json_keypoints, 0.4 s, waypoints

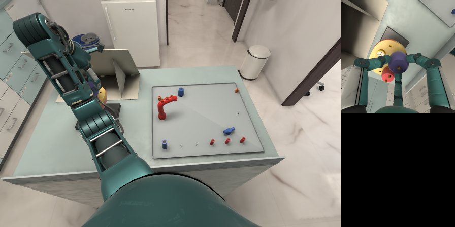R 553 254 1082, -3 -3 -100, -100 1 3, 42, tips 0 -28 151, 25 15 151, -26 15 152. Base. Head -5 54. Camera 102 -6 1506, 58 -5 -81, -9 -100 0
{"arm": {"points": [556.1, 257.4, 1202.0, 584.0, 253.4, 1081.3, 521.9, 254.3, 1082.9], "thumb": [0.0, -28.3, 151.1], "index": [25.4, 14.7, 151.4], "middle": [-26.3, 15.2, 151.9]}, "base": [0.0, 0.0, 0.000], "head": [-0.086, 0.951]}

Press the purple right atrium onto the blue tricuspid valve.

{"arm": {"points": [553.2, 266.1, 1186.2, 571.4, 264.0, 1065.3, 524.4, 261.6, 1067.5], "thumb": [0.0, -5.8, 140.8], "index": [-5.6, -0.3, 134.4], "middle": [5.6, -2.7, 132.1]}, "base": [-0.1, 0.0, 0.000], "head": [-0.083, 0.951]}
